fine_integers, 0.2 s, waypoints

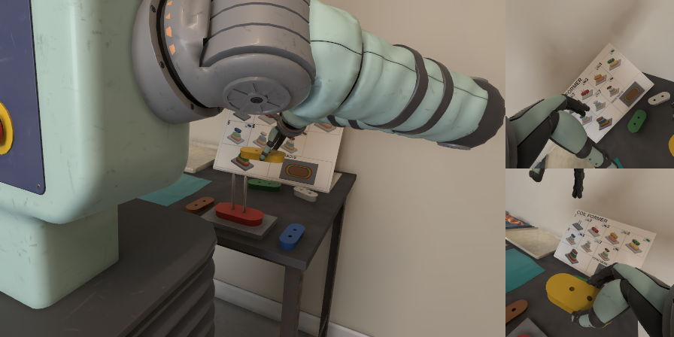R 498 -70 166, -3 50 -87, 99 11 2, 43, tips 13 12 105, 18 68 105, 4 67 105. L 559 52 313, 0 0 -100, -100 0 0, 81, tips 13 10 103, 18 -89 104, 3 -90 105. Base. Camera -226 -372 407, 85 40 -34, 44 -90 3
49835,-6971,16645,-18159,-20320,-5053,4311,1307,1192,10462,1798,6844,10549,416,6683,10543,55859,5174,31342,22213,-22206,-43,8060,1271,1031,10332,1782,-8902,10426,347,-8951,10525,0,0,0

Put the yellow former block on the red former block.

44865,-5616,16899,-18845,-19883,-5348,2826,1399,2790,10241,1781,5793,10449,405,5956,10418,55845,5180,31337,22219,-22209,-23,8060,1271,1031,10332,1782,-8902,10427,347,-8951,10525,0,-4,-3
